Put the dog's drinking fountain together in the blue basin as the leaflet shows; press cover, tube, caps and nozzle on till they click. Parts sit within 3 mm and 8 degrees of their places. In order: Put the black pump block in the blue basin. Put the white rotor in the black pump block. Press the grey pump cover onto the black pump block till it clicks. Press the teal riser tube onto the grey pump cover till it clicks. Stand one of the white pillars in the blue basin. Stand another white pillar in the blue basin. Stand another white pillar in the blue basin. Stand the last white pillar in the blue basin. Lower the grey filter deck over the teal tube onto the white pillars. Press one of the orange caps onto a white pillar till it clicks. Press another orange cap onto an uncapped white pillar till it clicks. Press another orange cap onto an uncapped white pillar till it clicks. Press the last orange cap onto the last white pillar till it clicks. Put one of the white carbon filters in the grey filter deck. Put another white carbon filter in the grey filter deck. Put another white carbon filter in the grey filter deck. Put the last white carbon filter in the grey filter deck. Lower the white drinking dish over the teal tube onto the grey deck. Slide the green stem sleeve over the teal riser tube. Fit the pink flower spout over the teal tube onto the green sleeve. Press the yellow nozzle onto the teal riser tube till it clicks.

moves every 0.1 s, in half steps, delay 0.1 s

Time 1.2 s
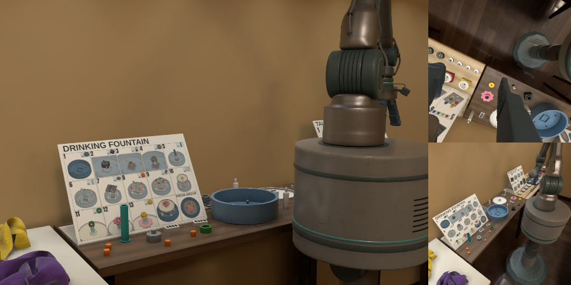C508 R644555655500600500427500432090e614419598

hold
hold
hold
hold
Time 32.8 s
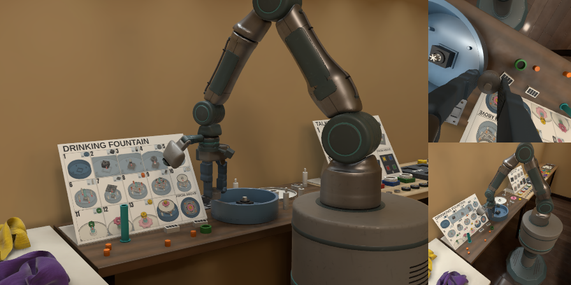C508 R500598612499600500428500431040e546457580

R582492573501500498500
R577500568
R568510560
R551526544
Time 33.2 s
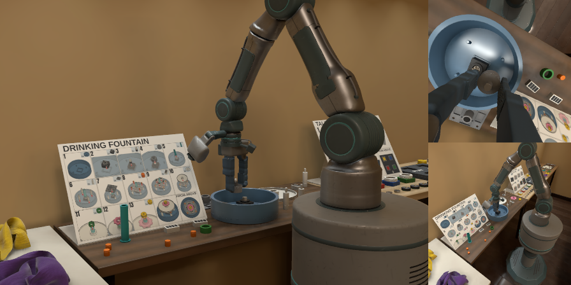C508 R517597627500600500428500431040e555455586

R533536528
R516530514
R505516505
R502506499
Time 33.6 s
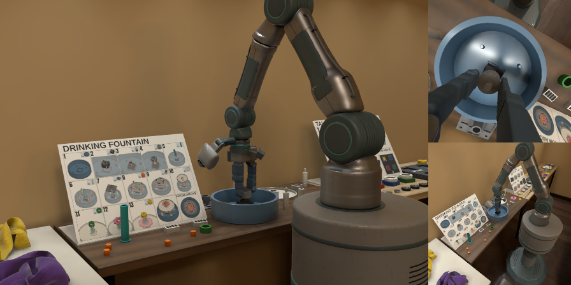C508 R523604633500600501428501431040e555458593

hold
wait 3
R499498498
R499498496
hold
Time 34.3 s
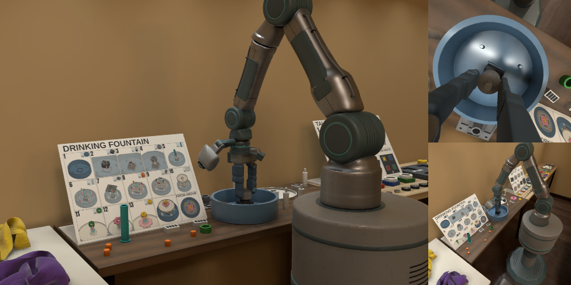C508 R523604633500600501428501431040e555459594

hold
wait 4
R502500499
R502502499
R502504499
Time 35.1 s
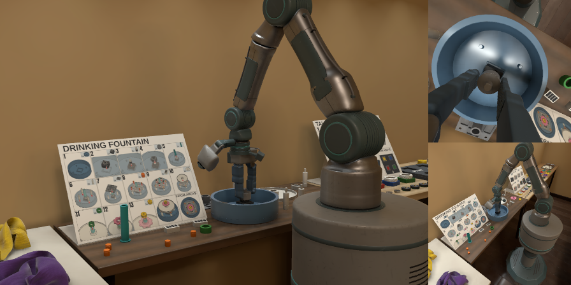C508 R523605632500600501428501431040e555459594

R501506498
R501508498
R499510498
R499508498
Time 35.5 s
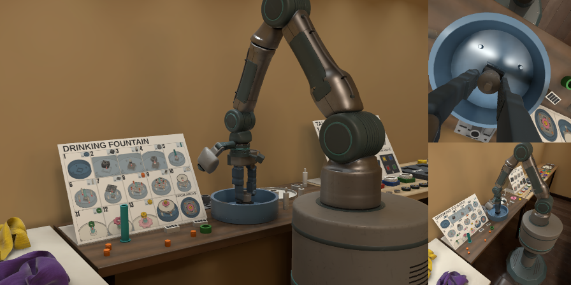C508 R523606632500600501428501431040e554460595

R502508499
R502512499
R501516498
R499520498
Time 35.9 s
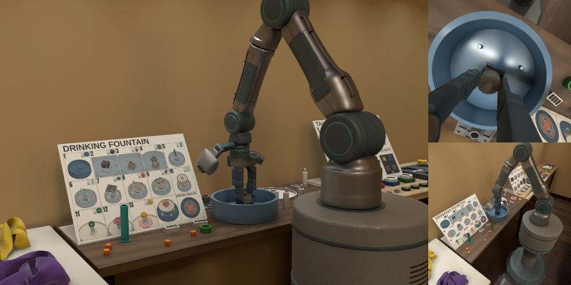C508 R523607632501600502428502431040e553460596

R500498500500500500500
hold
hold
hold
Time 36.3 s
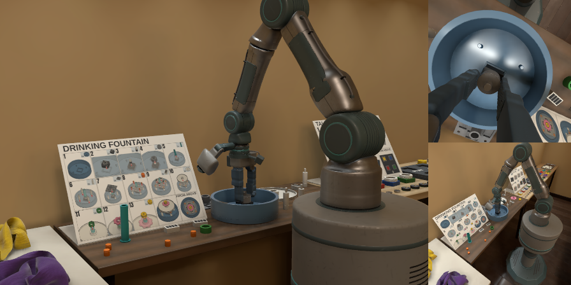C508 R523607632501600501428502431040e553460596

hold
hold
R501498498498500501510
hold
hold
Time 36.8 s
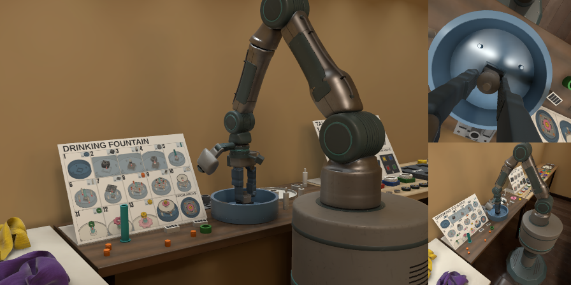C508 R523607632501600501427501431049e553460596

hold
hold
hold
R501494498
R499490498
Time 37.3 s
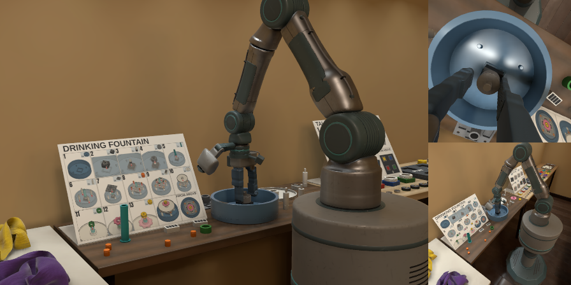C508 R523607632501600501428501431050e553460596

R497476495
R489464491
R471456477
R451454464500500500484
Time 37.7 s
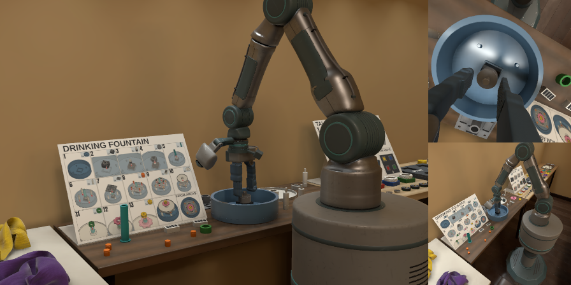C508 R521602631501600501427501431050e555458593

R433462452
R423472444
R415482440
R415486438499500502500
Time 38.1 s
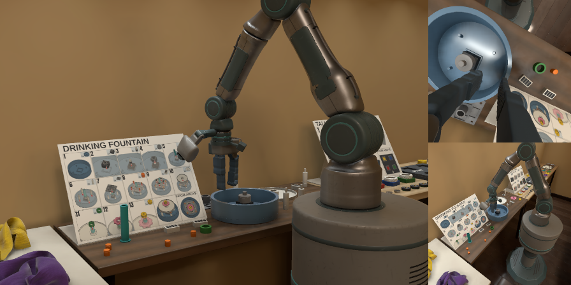C508 R506595621501600501427502431034e552456584

R415490438
R415490438
R415490438
R415490438
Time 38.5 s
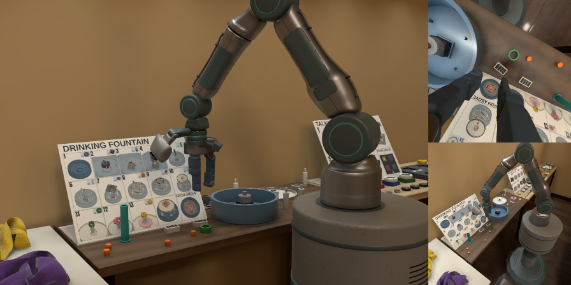C508 R487592607501600501427501431034e544457578

R415492438
R415492440
R417490439
R417490439
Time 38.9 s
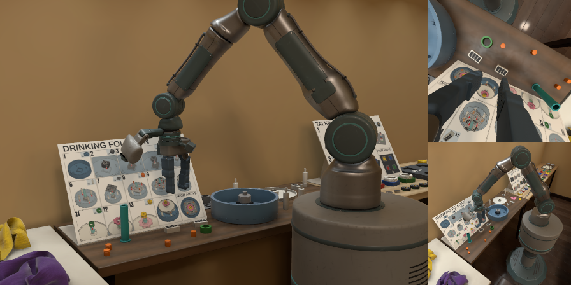C508 R468591594501600501427501431034e535461572

R415490440
R417490439
R420490443
R428494447
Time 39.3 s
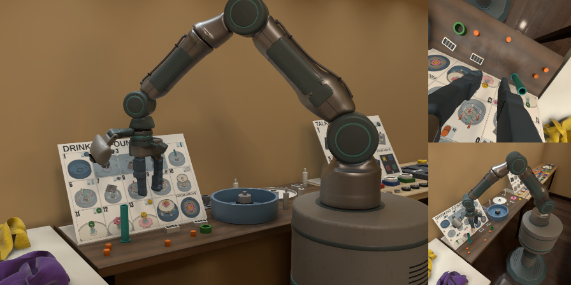C508 R450589581501600501427501431034e526467566

R440500456499500504500
R453508465
R474510480
R490510492
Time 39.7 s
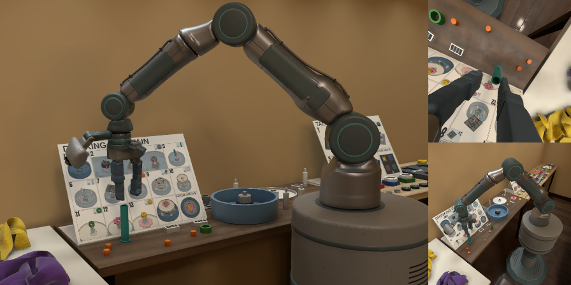C508 R437590573499600501427500431034e518474562

R499502498
hold
hold
R502498499
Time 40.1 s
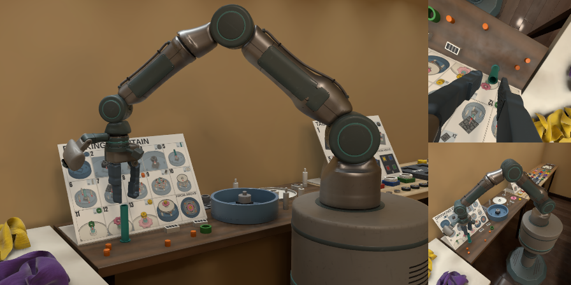C508 R436591572499600501427500431034e517475562

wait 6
R504496501
hold
hold
hold
